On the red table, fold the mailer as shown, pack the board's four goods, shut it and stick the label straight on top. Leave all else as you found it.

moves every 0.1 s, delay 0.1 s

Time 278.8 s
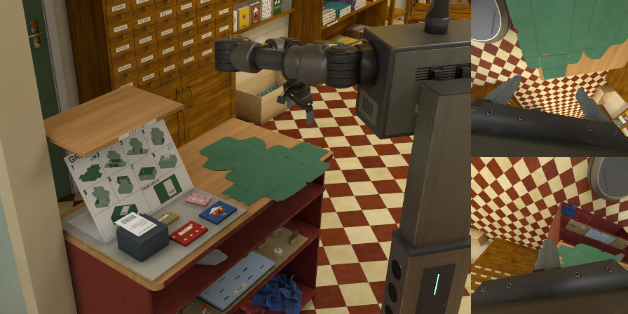C530 R665745778472593524488521403000e739657763 L560745755515593533447479582110e496668701

L498500499 B500500470
R498500500 B500500480
B500500491
R498499500 B505500498
L498500499 B517500501
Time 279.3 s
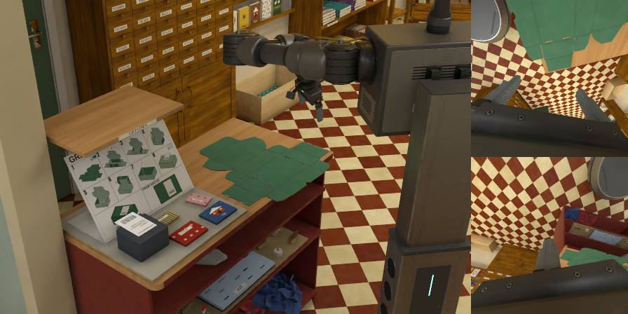C530 R676745776474593526480521404000e750657752 L569745761518593532454479586110e502668714

B531500501
B542500500
B552500500
L501502505 B557500500
B561500500
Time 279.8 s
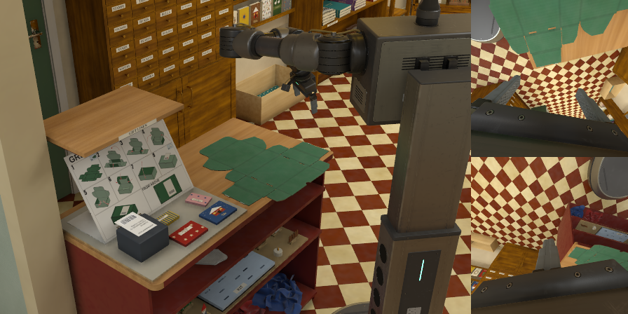C530 R672745797474593526480521404000e748657770 L566745781518593532454479586110e499668731

L500499499 B559500500
B553500500
B546500500
R501499498500500500500 B536500500
B523500500
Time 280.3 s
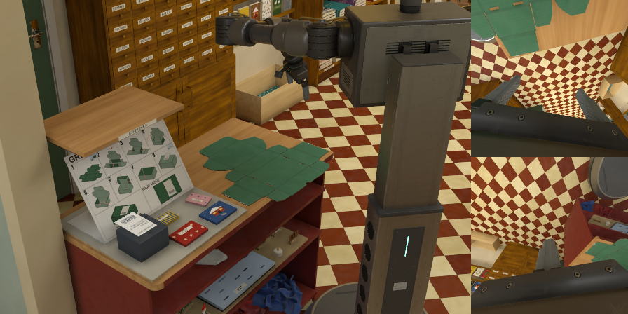C530 R668745826474593526480521404000e743656800 L562746811518593532454480586110e495668761

B510500501
B501500506
B499500516
B499500528
R497501501 L498501501 B500500540
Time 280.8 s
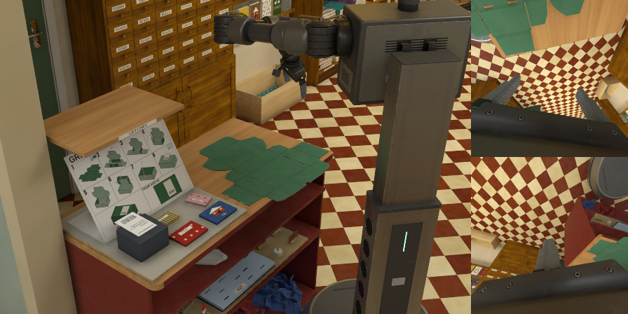C530 R664745829473593525483521404000e740657808 L558745811517593533451479585110e493668765

L497502502 B500500550
R497500501 B501500558
B500500565
L500499497 B500500570
R500499499 B500500575
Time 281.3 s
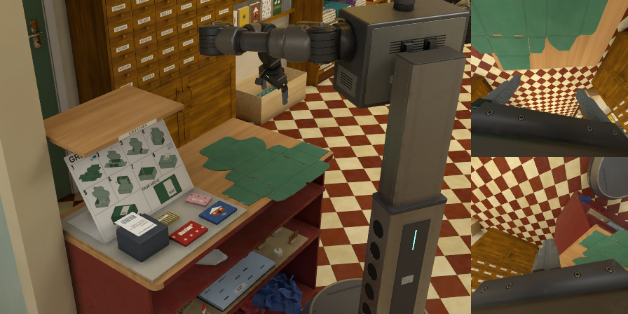C530 R634745834468593519504521402000e716657827 L535745793510593535434479573110e482668736

B500500577
B500500578
B500500578
L500499499 B500500576
B500500569
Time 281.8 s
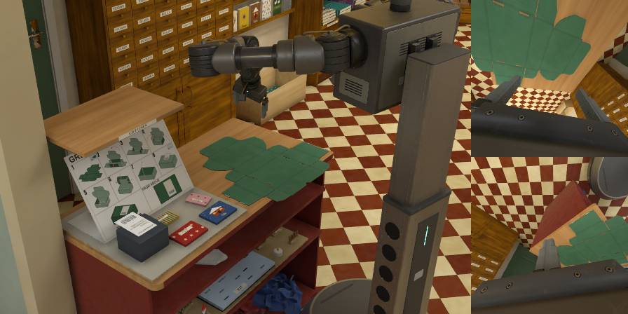C530 R595745829464593509532521407000e675657846 L511745761499593536416479551110e478668691

B500500564
B500500556
L501500502 B500500547
B500500537
R501500500 B500500525
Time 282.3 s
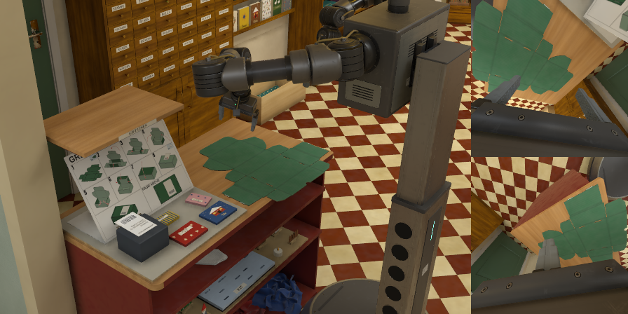C530 R568745818463593501551521416000e640657852 L501745734491593536407479532110e483668656

R502500501 B500500515
L501499502
R502500501
hold
hold
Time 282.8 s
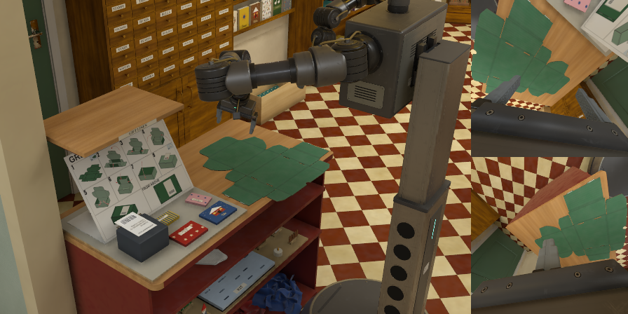C530 R564745815463593500554521418000e633657852 L500745729490593535406479528110e485668649

hold
hold
R497512496499498500500 L499512501500502499460
R494526492497497500500 L499526502501504497460
R491542487495495499500 L497542503501506495460
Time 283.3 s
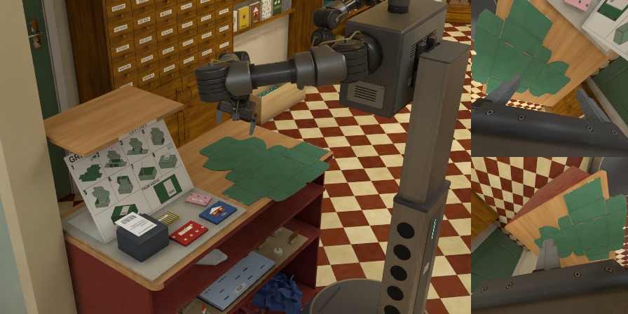C530 R563748814463593498555520419000e633658852 L500748730491593535407480530102e485669649

R488549484494494500500 L495550504501507494460
R487553482494493500500e487539491 L495555504501508494460
R488554482494493500500e485536489 L496556504501508494460
R488554483494493500500e483537486 L497555503502508494460
R489554483494494500500e483537484 L497554503502508494463
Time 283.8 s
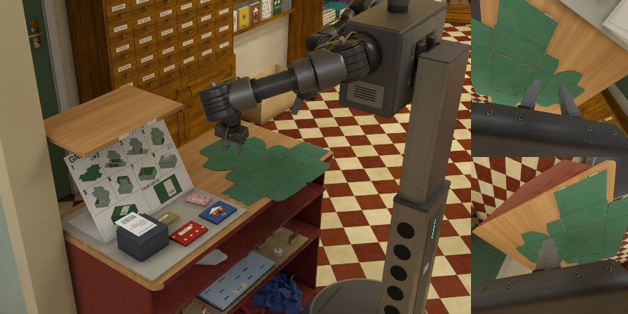C530 R558773806466593485564511424000e627675848 L497774731506593537410489541030e489684648

R489553484494494500500 L497553503501507495500
R490550487495495500500 L497550503501506496500
R494544492497497500500 L498543503
R497536496 L500535502e509518515
R499526498 L501525501500500500500
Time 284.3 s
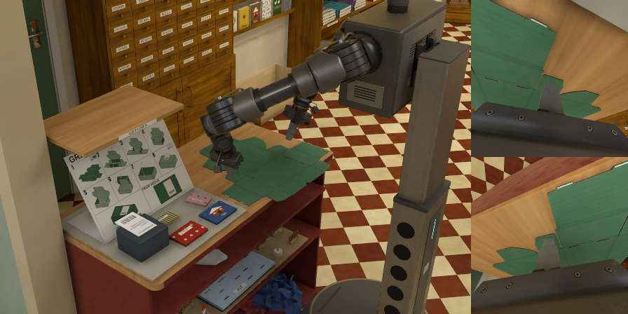C530 R553797800468591475570505428000e619693839 L496798733516591538413495550000e494698656

R500517500 L501516500
R500508500 L500508500
hold
hold
hold
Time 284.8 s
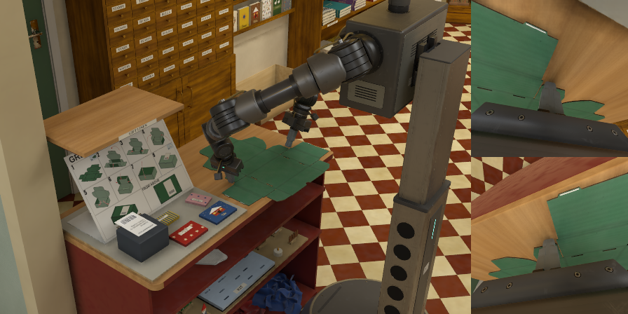C530 R553803800467591475570506428000e618698836 L496803733516591538413495550000e496701659

hold
R502501497 L505501500
R504500496 L510500502
R511499502 L520500506
R516499510 L527500510
R517499516 L527500511
R515500514e512495508 L523501510
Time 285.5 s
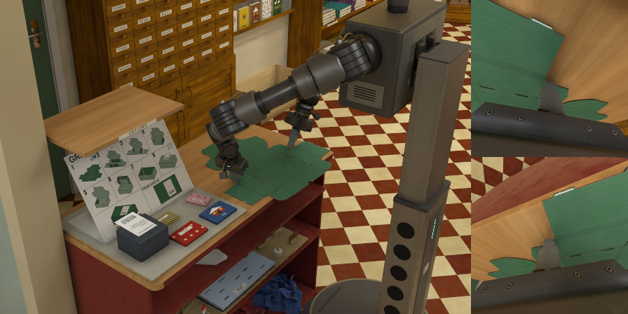C530 R556803801468591476570506428000e621698838 L502803735515591538413494549000e496703659

R509500508e506496505 L513502507
L506503502
hold
R499500500
hold
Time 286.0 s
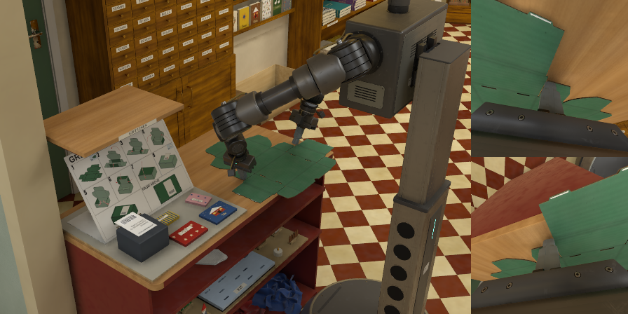C530 R560803805468591475570505428000e624696840 L508803738515591538413494550000e497704660

hold
R505489495501499502528 L500498499
R512480488503498505500 L499494498
R520479477507496512500 L496487497
R525485467512495520500 L496481497500501500500
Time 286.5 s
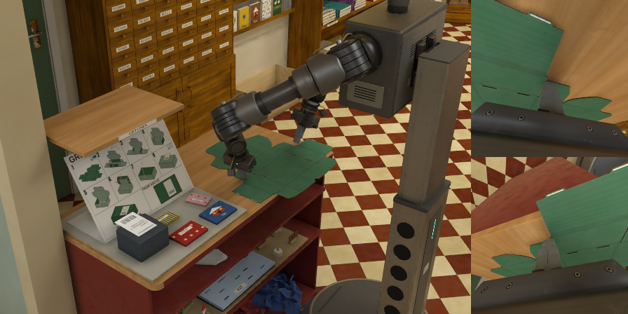C530 R562799803465591477570509429006e628695842 L507802738516591537413495550000e497703660

R528490462515494525500e547525498 L496476496500502499500
R526493464516494525500e547535489 L497475495500502499500
R525496466516493525500e545544479 L496476494499503499500
R525496466516494525500 L497476494499503499500
R527496466516494526500 L499475493499504499500e491480495
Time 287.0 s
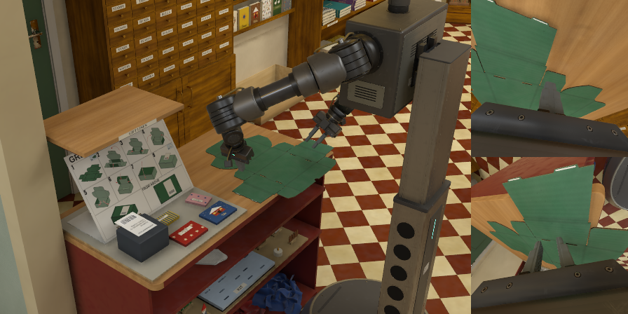C530 R574794786435575490566549443028e649707840 L506791735518591537415496552000e493697656

R528495465517494527500 L500474493499504498500
R529495463518493527500 L500474493499505498500
R529494461519494528500e540543445 L499474493499504498500
R526500463519495528500e543539437 L500477494499504499500
R523509466520497527500e539537428 L500481495499503499500
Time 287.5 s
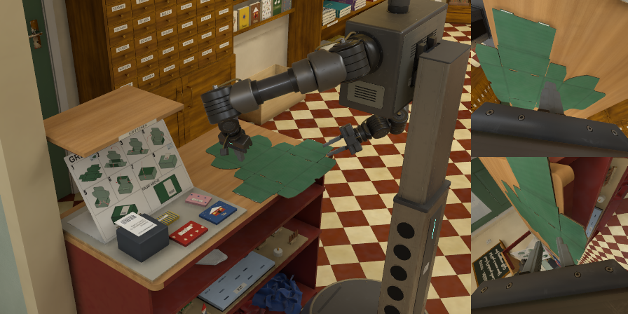C530 R588792769409542497541586469028e668730819 L505778732522591534419498558000e490688653

R515519471518500524500e527534424 L500486497499503499500
R506524478516502520500e513530422 L500491498
R499527484514503516500e500526419 L499494499
R487522490509502510500e491518437 L499497499
R474514496504501504500e486510465
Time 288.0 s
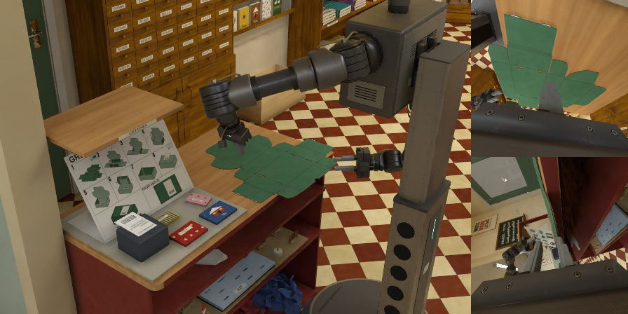C530 R594800756400504504504600496028e679746783 L505772730525591532421500561000e488683652

R468506501e485506488
R471502503
R477501503
R480500502
R487500500
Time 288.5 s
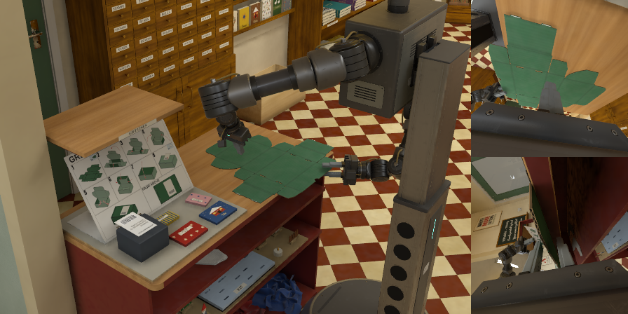C530 R581804755400500505500600500028e672749773 L505772730525591532421500561000e488683652

hold
hold
hold
hold
R500500500
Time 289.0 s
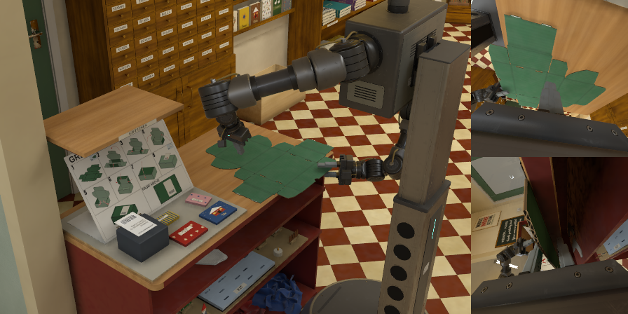C530 R578804755400500505500600500028e670749774 L505772730525591532421500561000e488683652

hold
hold
R500500500500500500472 L499502501501500498500
L497504502501500497500
L494506503502499495500
L492508505503499494500
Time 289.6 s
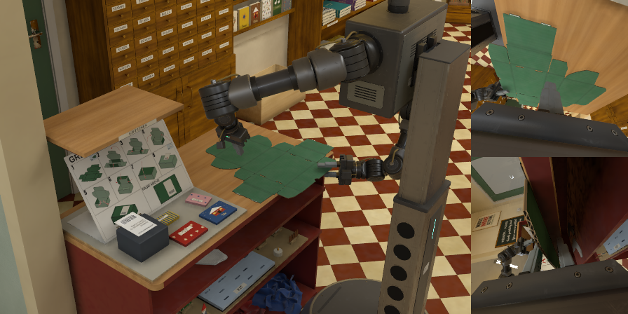C530 R578804755400500505500600500028e670749774 L504773731527590533421502561000e488684652

L491510505503498492500
R500498500 L490511506503498491500
R501489502499500499500 L489512507504497490500
R501479503498500498500 L490514507504497490500
R502470504498500497500 L493515508504497490500
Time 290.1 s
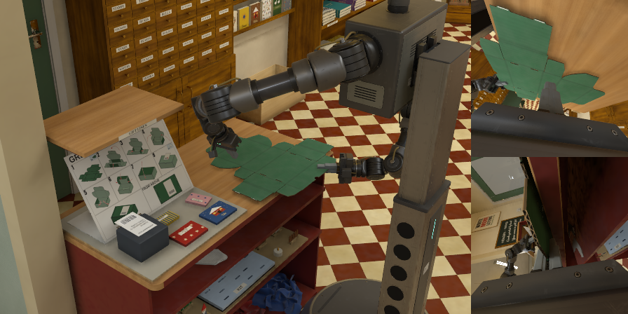C530 R578801756400501505501600499002e671749776 L499778733539583540419510558000e490688654

R502465504497500497500 L495515509504498490500
R503463505497500496500 L497515507504498491500
R502463504496500496500e510487533 L499514506504498492500
R501463504495500495500 L501512505503498493500
R501465503494500495500 L501510505502498494500
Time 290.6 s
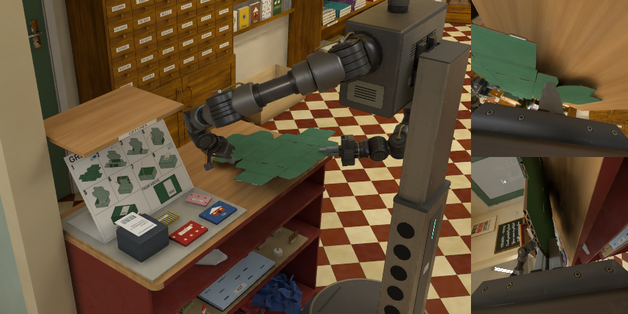C530 R579784758401510505510599493002e678743793 L498785737550573547420519556000e493695661

R500469502495500495500 L501507504502499496500
R500475501496500496500 L501506502501499497500
R499485501 L500503501
R499493500
hold
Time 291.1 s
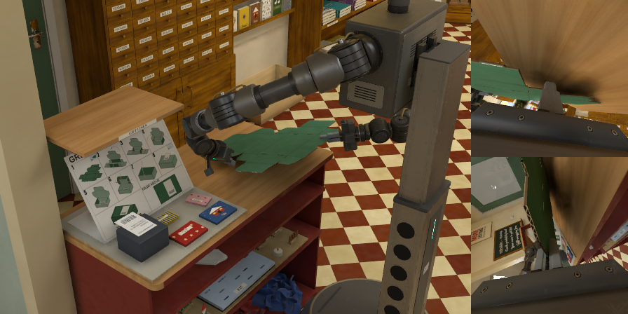C530 R579773759402518504518598487002e681738802 L498788739553569549420522555000e495699666

hold
hold
L502510497
L504520497
L511521505
L516512516
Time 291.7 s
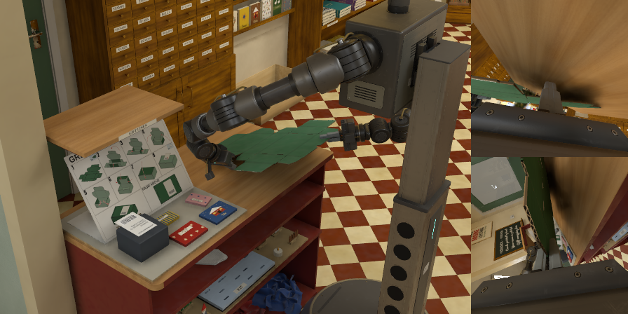C530 R579772759402518504517598487002e681738802 L499793738553569549420522555000e496701667

L518505520
R501500500499499500500 L515500518501500500500
R500499500497500497500 L508490511504500501500
R499497500494500493500 L501479505507500502500
R499496500492500490500 L497470502509500503500
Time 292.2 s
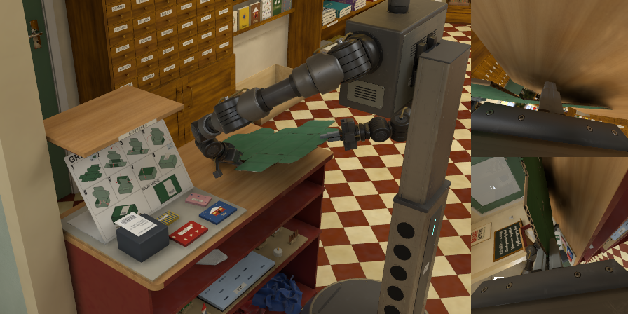C530 R579772759402521503520597484002e681738803 L505793746553568551420520556000e499705670

R499497500492499490500 L497468505508501503500
R500499500 L499471512505501502500
L503475521
R501501500502500501500 L509485527501500499500
R501502499504499504500 L513492531
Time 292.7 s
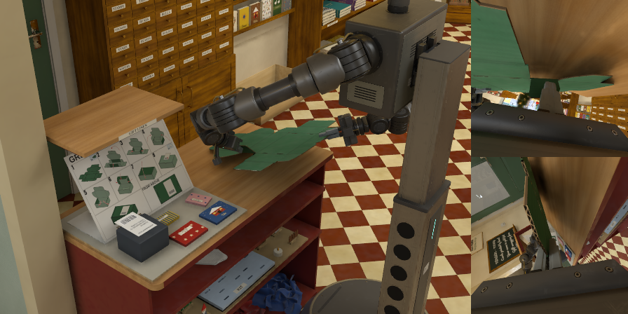C530 R578771759405530501529593476002e681736806 L505779751551565557420512558000e495700663

R500502499505499506500 L519500533
R500502499505499507500e497502497 L522504532e508505526
R500502499505499507500 L523509526
R501502499505499507500 L517510518
R501501498504499505500 L510507509
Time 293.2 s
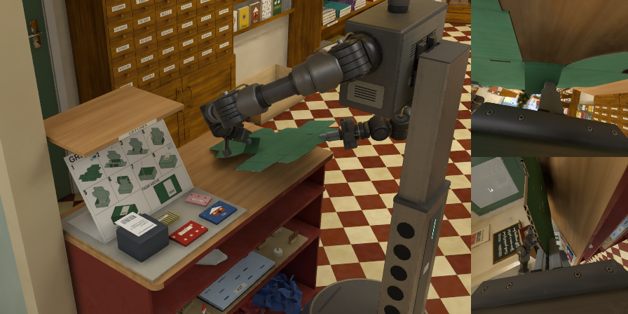C530 R579772759402521504520597484002e681738803 L514781766551564557420512558000e498702674

R500499498 L503502501
L493495489498500500500
R499499500 L484489478496500499500
L475483466494499498500
L474480458493499497500
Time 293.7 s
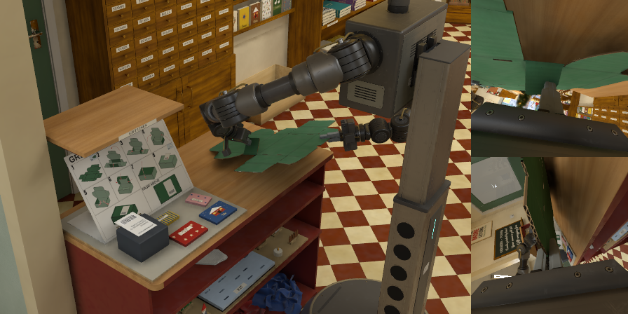C530 R579773759402518503517598487002e681738802 L512779762551566555420515558000e498701674

L485479451494500498500
L501480449497500499500
L519484449500499501500
L531488453502499501500e502497437
L537490455503499501500e505496441
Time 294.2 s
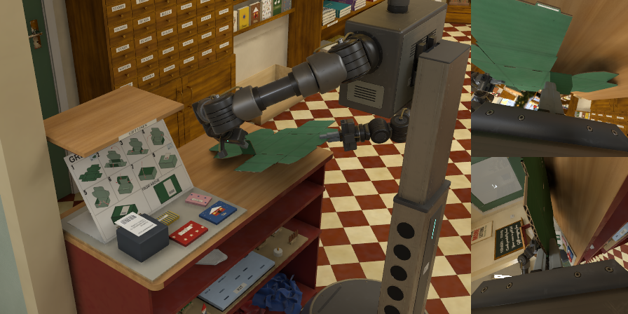C530 R579773759402517503517598487002e680738802 L511770738551569552419519555000e492694651

L538490456503499501500
L538489455503499502500
L538490455503500502500
L537495455503499502500
L536503455
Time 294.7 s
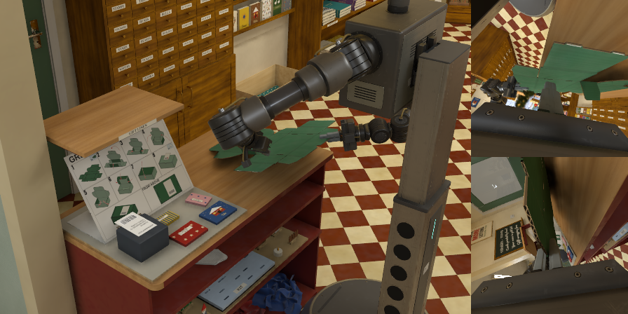C530 R579773759402517503517598487002e681738802 L530765716548568556417513555000e497691623

L532517461500498501500
L527529472499499501500
L524530493
L523523510e502520515
L521504520
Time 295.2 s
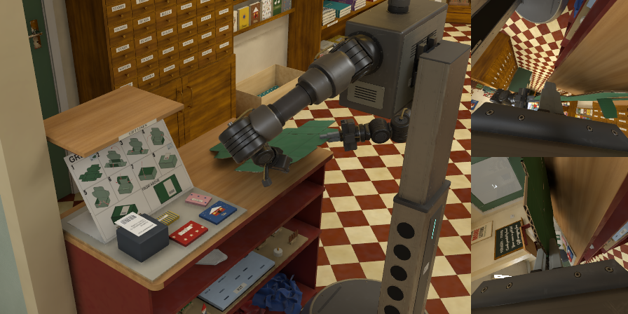C530 R579772758402517503517598487002e681738802 L545775704545568557416512553000e505694610

L516487521501499499500
L508471519502499499500
L502463519
L503468526501500499500
L509479535501500499500
